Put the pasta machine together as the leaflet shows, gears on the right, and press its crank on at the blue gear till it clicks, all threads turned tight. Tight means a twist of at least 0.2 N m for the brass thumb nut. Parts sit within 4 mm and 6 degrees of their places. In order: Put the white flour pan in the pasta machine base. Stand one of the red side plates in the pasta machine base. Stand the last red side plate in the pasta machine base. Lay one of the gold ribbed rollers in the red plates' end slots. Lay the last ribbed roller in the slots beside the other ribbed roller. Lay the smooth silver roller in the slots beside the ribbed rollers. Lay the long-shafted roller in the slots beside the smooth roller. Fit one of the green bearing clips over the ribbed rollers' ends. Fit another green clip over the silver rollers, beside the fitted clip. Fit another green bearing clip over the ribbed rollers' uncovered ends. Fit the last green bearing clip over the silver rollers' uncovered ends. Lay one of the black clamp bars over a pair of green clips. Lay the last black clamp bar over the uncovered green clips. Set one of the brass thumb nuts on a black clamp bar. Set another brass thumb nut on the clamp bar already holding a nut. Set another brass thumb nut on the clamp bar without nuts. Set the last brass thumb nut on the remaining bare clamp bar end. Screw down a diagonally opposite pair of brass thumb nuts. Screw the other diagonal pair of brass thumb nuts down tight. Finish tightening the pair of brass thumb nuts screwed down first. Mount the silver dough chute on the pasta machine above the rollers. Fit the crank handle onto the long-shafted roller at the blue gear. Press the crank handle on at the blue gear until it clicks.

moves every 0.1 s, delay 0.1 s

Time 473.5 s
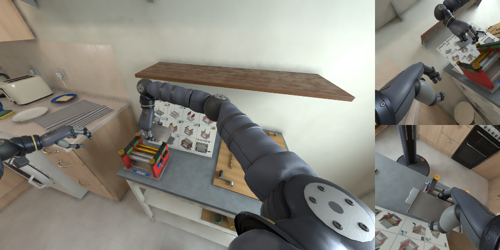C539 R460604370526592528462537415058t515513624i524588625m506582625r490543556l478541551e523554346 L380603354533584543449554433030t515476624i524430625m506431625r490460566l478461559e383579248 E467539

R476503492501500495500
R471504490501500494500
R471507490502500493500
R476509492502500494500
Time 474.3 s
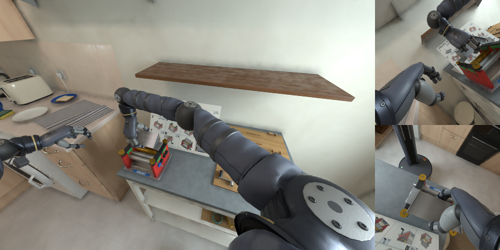C539 R444611365538587530467543416058t515513624i524588625m506582625r490543556l478541551e499557336 L380603354533584543449554433030t515476624i524430625m506431625r490460566l478461559e383579248 E467539

hold
hold
hold
R500500500
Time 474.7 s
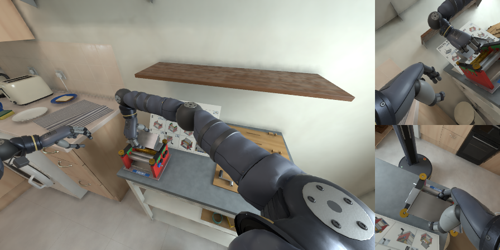C539 R444611365538587530466544416058t515513624i524588625m506582625r490543556l478541551e499557336 L380603354533584543449554433030t515476624i524430625m506431625r490460566l478461559e383579248 E467539

hold
hold
R500501500
R500503500
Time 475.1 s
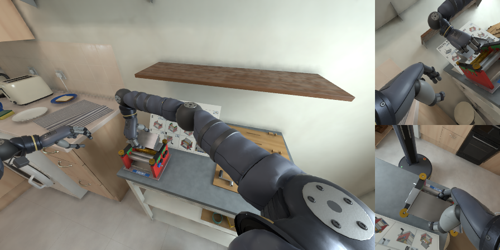C539 R444611365538587530466543416058t515513624i524588625m506582625r490543556l478541551e499557336 L379603354533584543449554432030t515476624i524430625m506431625r490460566l478461559e383579248 E467539

R501504500
R501504500
R501503500
hold
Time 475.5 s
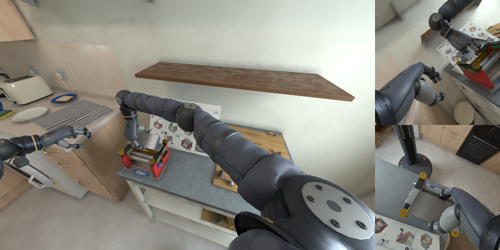C539 R444613365538587530466544416058t515513624i524588625m506582625r490543556l478541551e499558336 L380603354533584543449554433030t515476624i524430625m506431625r490460566l478461559e383579248 E467539

hold
R500500500
hold
R499500500
R499500499
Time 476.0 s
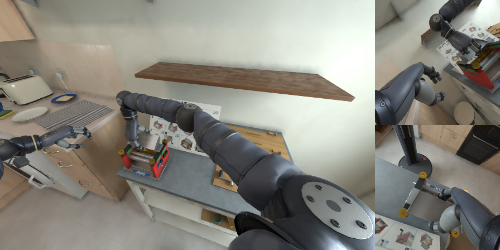C539 R444614365538587530466543416058t515513624i524588625m506582625r490543556l478541551e499558336 L379603354533584543449554433030t515476624i524430625m506431625r490460566l478461559e383579248 E467539

R500500498
R501500499
hold
R501501500
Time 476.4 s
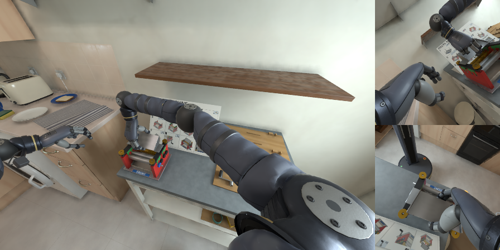C539 R444614365538587530466544416058t515513624i524588625m506582625r490543556l478541551e499558336 L379603354533584543449554433030t515476624i524430625m506431625r490460566l478461559e383579248 E467539

R500502500
R500502500
hold
hold
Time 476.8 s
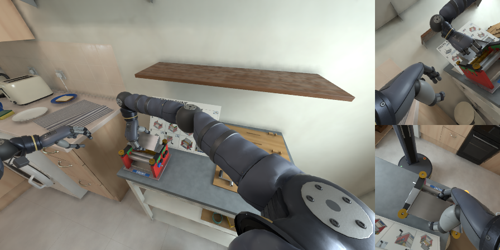C539 R444615365538587530466543416058t515513624i524588625m506582625r490543556l478541551e499559336 L380603354533584543449554433030t515476624i524430625m506431625r490460566l478461559e383579248 E467539

R500499500
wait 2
R500501500
R500504500
R500505499
R500505499
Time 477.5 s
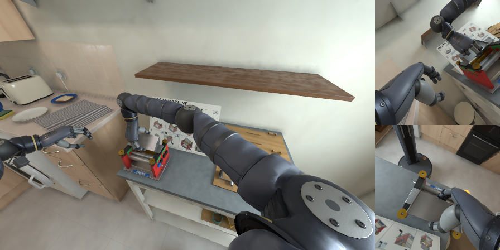C539 R444616365538587530466543416058t515513624i524588625m506582625r490543556l478541551e499559336 L379603354533584543449554433030t515476624i524430625m506431625r490460566l478461559e383579248 E467539

hold
hold
hold
hold
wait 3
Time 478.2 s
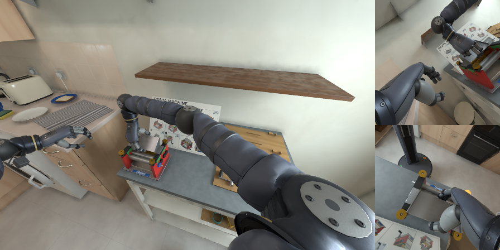C539 R444617365538587530466544416058t515513624i524588625m506582625r490543556l478541551e499560336 L379603354533584543449554433030t515476624i524430625m506431625r490460566l478461559e383579248 E467539

hold
hold
hold
hold
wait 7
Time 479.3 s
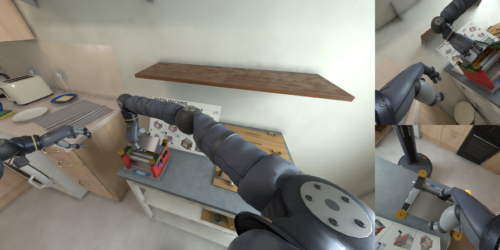C539 R444617365538587530466544416058t515513624i524588625m506582625r490543556l478541551e499560336 L379603354533584543449554433030t515476624i524430625m506431625r490460566l478461559e383579248 E467539

hold
hold
hold
hold
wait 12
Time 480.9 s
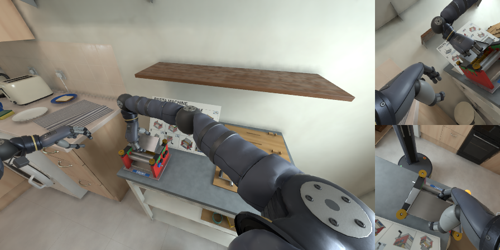C539 R444617365538587530466544416058t515513624i524588625m506582625r490543556l478541551e499560336 L379603354533584543449554433030t515476624i524430625m506431625r490460566l478461559e383579248 E467539

hold
hold
hold
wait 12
Rt501508499i499492500
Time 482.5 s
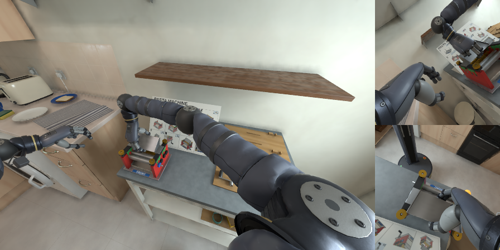C539 R444617365538587530466544416058t515513624i524588625m506582625r490543556l478541551e499560336 L379603354533584543449554433030t515476624i524430625m506431625r490460566l478461559e383579248 E467539

R501500500500501499500t500504500i499496500
R501499500t500499500i501500500m500501500
Rt500498500i500501500m500502500
R500499499500499501500t500497500i500502500m500503500
Rt500497500i500503500m500504500
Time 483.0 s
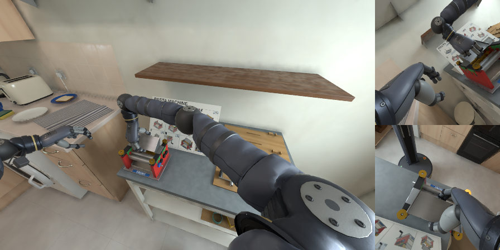C539 R444617365539587530466544417061t515511624i524590625m506583625r490543556l478541551e499560336 L380603354533584543449554433030t515476624i524430625m506431625r490460566l478461559e383579248 E467539

R500499500t500490500i500508500m500510500r500498502l500499502
Rt500483500i500514499m500516500r500499504l501497503
R500500500i500509500r500497505l501498505
Ri500501501r500499506
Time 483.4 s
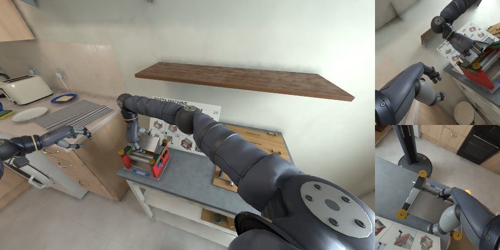C539 R444617365538587530466543416083t514500625i524600625m506595625r490542558l478540553e499560336 L379603354533584543449554433030t515476624i524430625m506431625r490460566l478461559e383579248 E467539

Rm500502500l500500503
Rr500501503
Ri500499500r500500502l500500502
Rr500500502
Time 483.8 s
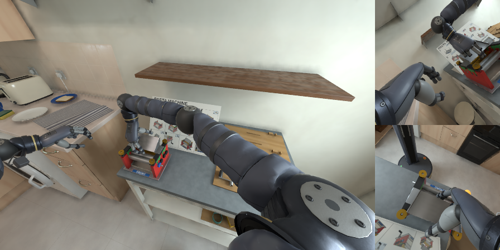C539 R444617365538587530466543416094t514492624i524601626m506601625r490541564l478539557e499560336 L379603354533584543449554433030t515476624i524430625m506431625r490460566l478461559e383579248 E467539

Rl501500502
hold
hold
R498494498
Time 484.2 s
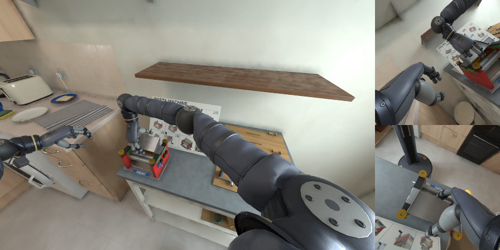C539 R444617365538587530466543416094t514492624i524601626m506601625r490541566l479539560e499560336 L379603354533584543449554433030t515476624i524430625m506431625r490460566l478461559e383579248 E467539

R494487496
R491480493
R491478491t501505500i500496500m500495500e495485497
R495481492500501500500t501513500i500489500m500488500
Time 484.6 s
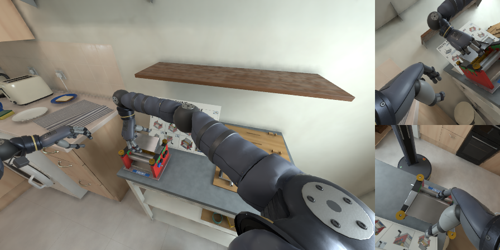C539 R441610363538587530466543416094t515492624i524601626m506601625r490541566l479539560e497558335 L379603354533584543449554433030t515476624i524430625m506431625r490460566l478461559e383579248 E467539

R503486493501503501500t500512500i500489500m500488500
R515490492502506502500t500511500i500490500m500488500
R526491490504510502500t500513500i500490500m500488500
R538493487504513503500t500513500i500490500m500488500
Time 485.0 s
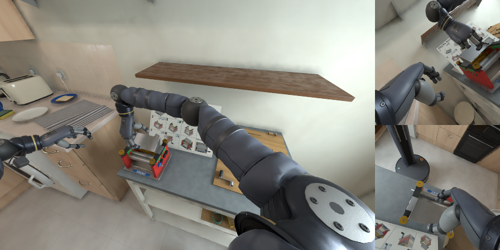C539 R445605359538587530460545420064t515508624i524587626m506586625r490541566l479539560e504554339 L380603354533584543449554433030t515476624i524430625m506431625r490460566l478461559e383579248 E467539

R546494484504516504500t500511500i500489500m500488500
R553498483504519504500t500509500i500488500m500490500
R558502484503521504500t500503500i500494500m500495500e575501508
R560507485502522504500t500503500i500495500m500497500e574500501
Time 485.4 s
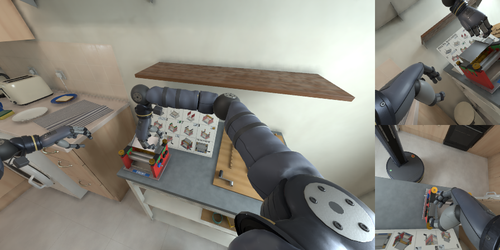C539 R465603352540587527439548436035t515522625i524572626m506571625r490541566l479539560e531554347 L380603354533584543449554433030t515476624i524430625m506431625r490460566l478461559e383579248 E467539

R560510487502523504500t500501500e574504493 Le500502500
R559514489502523505500t500506499i500495499m500497499r500500499l500501499e576509485
R559518490501524507500t500501500i500499500m500499500r500499500l500501500e574506477
R558522491500524508500t500501500i500501500
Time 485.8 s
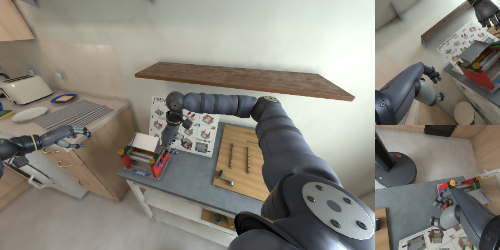C539 R491608346541590516418544463028t515525624i524567625m506568625r490541566l479539559e564556344 L380603354533584543449554433030t515476624i524430625m506431625r490460566l478461559e383579248 E467539

R557524492500524510500r500500501
R556526492500525512500l500499500
R555530492500525513500
R552533494501524514500
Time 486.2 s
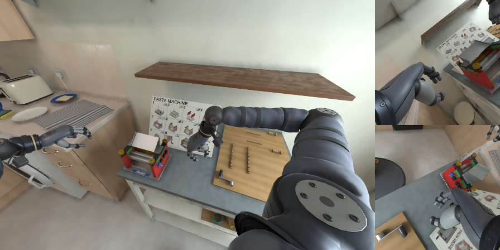C539 R515619342529596503404529496029t515525624i524569626m506569625r490540566l479539560e596557326 L379602354533584543449554433030t515476624i524430625m506431625r490460566l478461559e383579248 E467539

R548535495501524515500
R540532496502521514500
R531528497503517512500
R522521498502513509500
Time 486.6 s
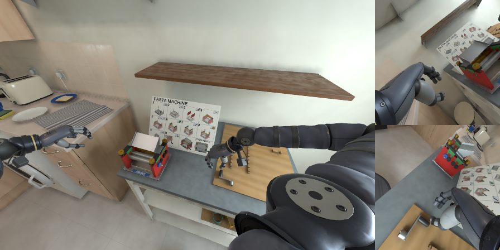C539 R535635340506600499405506532029t515525624i524569626m506569625r490540567l478539560e616548300 L379602354533584543449554433030t515476624i524430625m506431625r490460566l478461559e383579248 E467539

R515514499501509506500
R508507500501504503500
R503503500501501501500
hold
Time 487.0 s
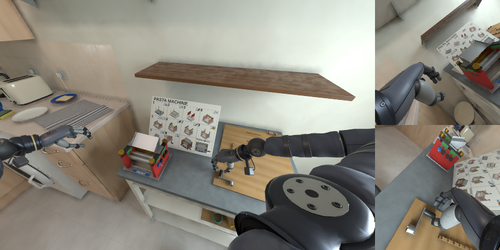C539 R539639340500600500408500539029t515525624i524569626m506569625r490540567l478539560e617547296 L379602354533584543449554433030t515476624i524430625m506431625r490460566l478461559e383579248 E467539

hold
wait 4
R499500500
hold
hold
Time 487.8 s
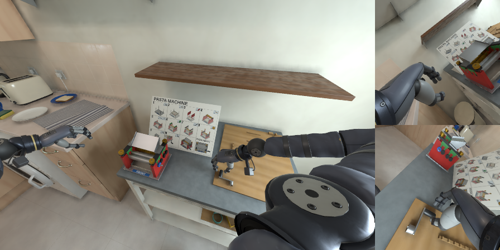C539 R539639340500600500408500540029t515525624i524569626m506569625r490540567l478539560e618547296 L379602354533584543449554433030t515476624i524430625m506431625r490460566l478461559e383579248 E467539

hold
R502506499500499500500
R503512499500498500500
R502515499
R501514499
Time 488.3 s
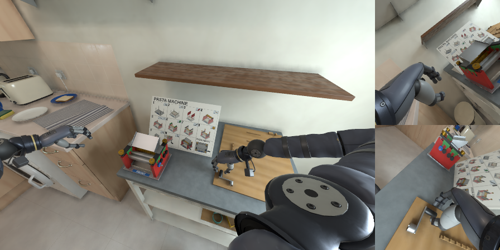C539 R540642340500600500408500538029t515525624i524569626m506569625r490540567l478539560e617547298 L379602354533584543449554433030t515476624i524430625m506431625r490460566l478461559e383579248 E467539

R501508499
R500502499
hold
Rt500504500i500495500m500496500
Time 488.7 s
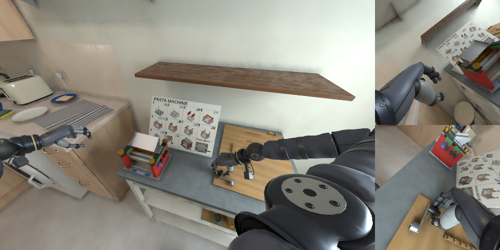C539 R540645339500600500407500538029t515525624i524569626m506569625r490540567l478539560e616548300 L379602354533584543449554433030t515476624i524430625m506431625r490460566l478461559e383579248 E467539

Rt500505500i500494500m500495500
Rt500505500i500494500m500495500
Rt500504500i500494500m500495500
Rt500504500i500494500m500495500
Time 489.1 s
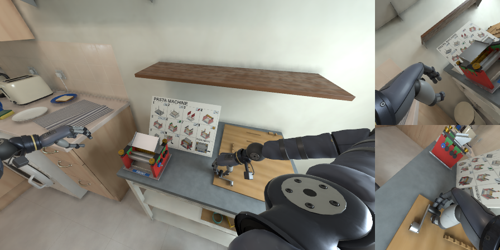C539 R540645339500600500407500538020t515529624i524564626m506564625r490540567l478539560e616548300 L379602354533584543449554433030t515476624i524430625m506431625r490460566l478461559e383579248 E467539

Rt500505500i500493500m500495500
Rt500502499i500497499m500499499
Rt501510497i499495498m500496498r500500498l501501499
Rt502519493i498491496m499492496r500500497l501500497
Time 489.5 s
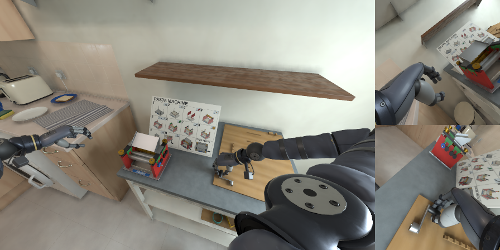C539 R540645339500600500407500538015t515530625i524560626m506561625r490540566l478539560e616548300 L380602354533584543449554433030t515476624i524430625m506431625r490460566l478461559e383579248 E467539

Rt502524491i497489495m499490495r500500497l501500497
Rm499490495r500500497
Ri498488496m500489495r500500497l501500497
Rt503522492r500500497
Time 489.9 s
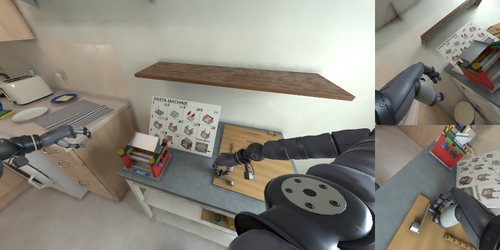C539 R540645339500600500407500538013t515532624i523559625m506560625r490540563l479539557e616548300 L379602354533584543449554433030t515476624i524430625m506431625r490460566l478461559e383579248 E467539

Rr500500497l500500498
Rr500500497l500500498
R500499500 L501501500t500497500i500504500m500504500
R500494500 L504505501498499498500t500496500m500505500
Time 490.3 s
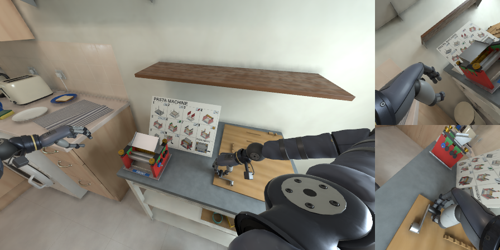C539 R540645339500600500407500538012t515532624i524559626m507560625r490540559l479539553e616548300 L379602354533584543449554433030t515476624i524430625m506431625r490460566l478461559e383579248 E467539

R499488501r500501498l500501499 L508510502495497495500i500505500m500505500
R496487502499503499500 L514518504491495491500t500497500i500505500m500505500
R492488503497507497500 L520526505488493487500t500497500i500505500m500505500
R485490506495513496500r499501499l500501499 L527536505486490482500t500497500i500505500m500506500
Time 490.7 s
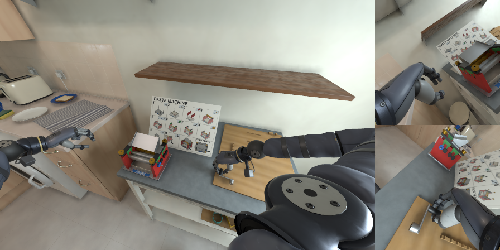C539 R539641340501600500408501540012t515532624i524559626m507560625r491540557l479540552e617547298 L383606355537585538456552427020t515472624i524436625m506437626r490460566l478461559e384581249 E467539

R478491510495519495500 L532542505486488478500t500497500i500505500m500506500e511524496
R473493513495523495500 L533544502488486479500t500497500i500505500m500506500
R470493513495526496500r500502499l500501500 L532540499491486481500t500496501i500505500m500506500
R469494511496528498500 L525536500493493482500i500505500m500505500
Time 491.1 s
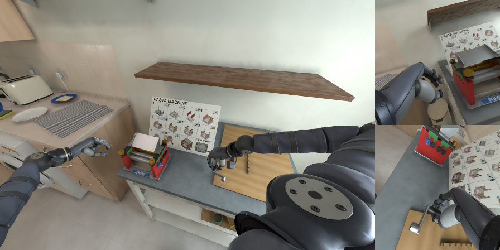C539 R531638343506599491421510561012t515532624i524559626m507560625r490541556l478541551e613552305 L397624356556578529485544412010t515468624i524443625m506444626r490460566l478461559e388591247 E467539

R469494510498527499500 L517529504494500483500t500495500i500505500
R475496508499523499500 L511519505495503488500t500493500i500504500
R480497505500518500500 L505511505497504493500t500493500
R483497502500515500500e482503520 L501507504498504495500t500494500
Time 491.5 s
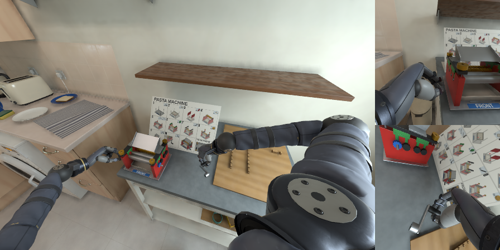C539 R518636347504599485450515586012t515532624i524559626m507560625r490543556l478542551e604557319 L406636357572565525499537407000t515463625i524448626m506449626r490460566l478461559e397597252 E467539

R482496501501516500500e478504520 L504505501498504496500t500492497i499504498m500504498r500500499
R476495502502521499500 L510503499498503497500t501488495i498506498m500506497r500499498l501499498
R471495500503525499500 L512502497i498506498r500500497l501499497
R468493499505527499500 L510502495t500494497i499504498m500503498r500500497
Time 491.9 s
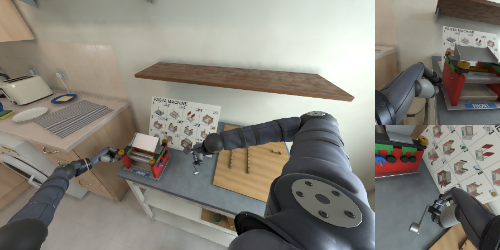C539 R509634348500599486475514596012t515532624i524559626m507560625r490543556l478542551e593560329 L409638358577560519496535406000t515458624i524450626m506450625r490460565l479461559e404590263 E467539

R468493497506527498500 L508500495t500499499i499501499m500501499r500500497l500500498
R469494496506525498500e442511526 L506500497t500497499i499501499r500500497l500500498
R471496498506522497500 L503500500r500499498
R472497501505516497500
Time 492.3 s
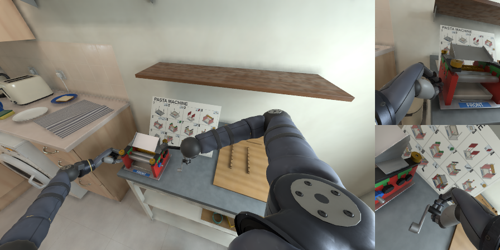C539 R496631348498600494514506599012t515532624i524559626m507560625r490543556l478542551e571566341 L413639356577561519496534406000t515459624i523450625m507450625r490460561l479460555e401598256 E467539

R475498502503509498500 Lm499502499
R481498503502504499500
R487499503
hold
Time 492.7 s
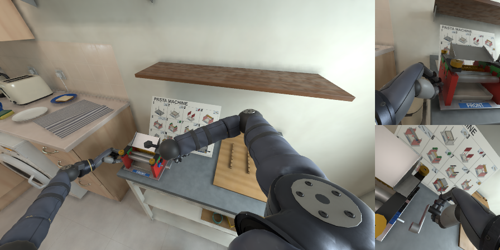C539 R485630349501600500531499595012t515532624i524559626m507560625r490543556l478542551e553569345 L413639356577560519496534406000t515458624i523449625m506450625r490459560l479460555e401597255 E467539

hold
R500500500
hold
hold
R500500500499501501500
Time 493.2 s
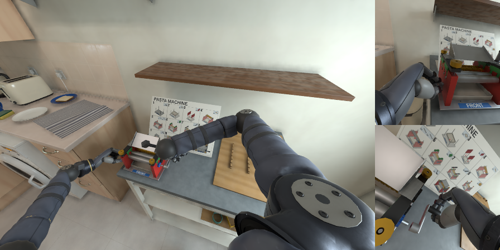C539 R484630350501600500530499595012t515532624i524559626m507560625r490543556l478542551e552569345 L413638356577561519496534406000t515458624i523449625m506450625r490459560l479460555e401597255 E467539

R499501500499501502500
R499501500500501502500
R498500500500501502500t504523492m498490496
R496499501500501502500
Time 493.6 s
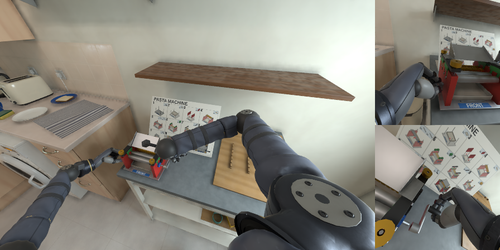C539 R483631350499600500532501595012t515532624i524559626m507560625r490543556l478542551e553570345 L413638356577561519496534406000t515458624i523449625m506450625r490459560l479460555e401597255 E467539

R495500502
R495500502
R495500501
hold
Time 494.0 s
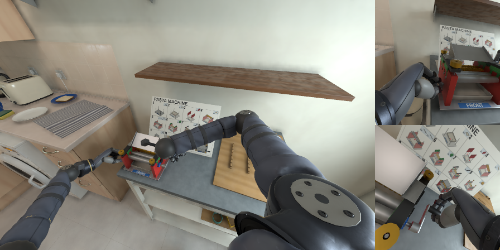C539 R481631350497600500532501595012t515532624i524559626m506560625r490543556l478542551e551570345 L413638356577561519496534406000t515458624i523449625m506450625r490459560l479460555e401597255 E467539

hold
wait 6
R501500500
hold
hold
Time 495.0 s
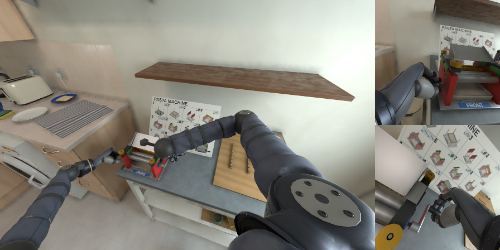C539 R481631350497600500532501595012t516532624i524559626m506560625r490543556l478542551e551570345 L413638356577561519496534406000t515458624i523449625m506450625r490459560l479460555e401597255 E467539

hold
R498500501t502520493i498490496m500492497
R496500502500498500500t501517494i498491497m500493497
R496499502501497500500t502516495m500493497
R497500501t502515495i499492497m500494497
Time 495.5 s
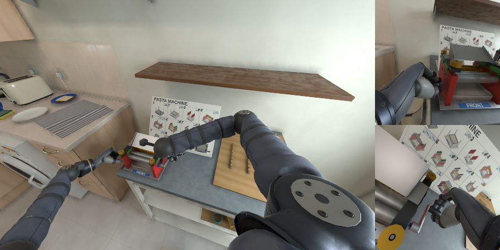C539 R480631351497600500531501595013t515532624i524559626m506560625r490543556l478542551e551570345 L413638356577561519496534406000t515458624i523449625m506450625r490459560l479460555e401597255 E467539

R497503500501499501500t502514496m500494498
R498506500t501513496i499493498
R499511499m500494498
R498515496t502512496
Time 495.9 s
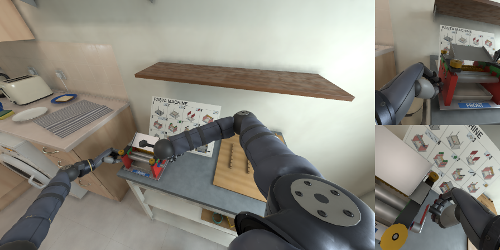C539 R479633351496600501529500596013t515532624i524560626m506561626r490543556l478542551e550571345 L413638356577561519496534406000t515458624i523449625m506450625r490459560l479460555e401597255 E467539

R497518492t502511497e493507499
R496519489i498491497m499493496
R495517486
R495514483
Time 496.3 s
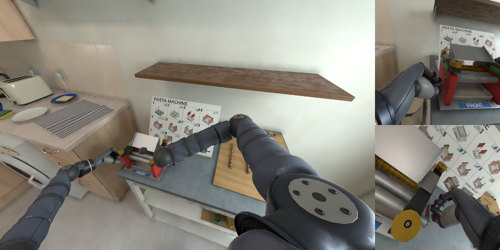C539 R477641347496600501529500596011t516534624i524559626m506560625r490543556l478542551e548574345 L413639356577561519496534406000t515458624i523449625m506450625r490459560l479460555e401597255 E467539

R494509482m500496499
R494505482t500507498
R495501485
R496498488t500503499i499494498
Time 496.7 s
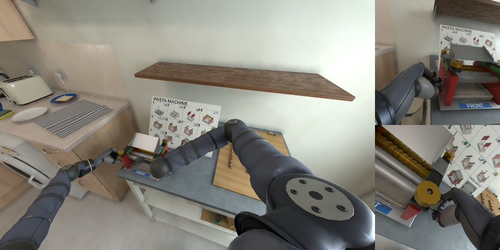C539 R475645340497600501530500596007t516538623i524559626m506559625r490543556l478542551e543579343 L413639356577561519496534406000t515458624i523449625m506450625r490459560l479460555e401597255 E467539

R497496492t500501500i500498500m500499500
R498494496t500498500i500501500m500501500
Rt500497500i500501499m500503499
Rt500496500i499502499m500503499
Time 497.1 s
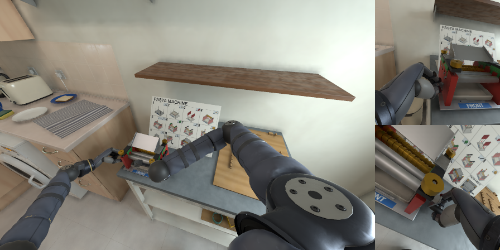C539 R475645338497600501529501596011t516535623i524562627m506561626r490543556l478542551e542580343 L413638356577561519496534406000t515458624i523449625m506450625r490459560l479460555e401597255 E467539

Rt500497500i499503500m500503500 L500500499
Rt500490501i500509500m500509500r500498504l501498502
Rt500489501r500499504l500499503
Rt500494501i500504500m500505500r500498507l501498505
